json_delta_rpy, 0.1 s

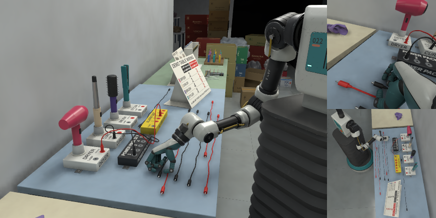R 407 -318 803, 30 38 -88, 77 -63 -1, 14, tips 17 26 107, 17 68 108, 6 43 74, -10 40 66, -21 38 59. Base. Camera 803 469 1379, -44 -83 -34, -89 46 0

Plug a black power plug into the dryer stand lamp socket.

{"arm": {"position": {"x": -0.3, "y": 0.0, "z": -2.3}}}
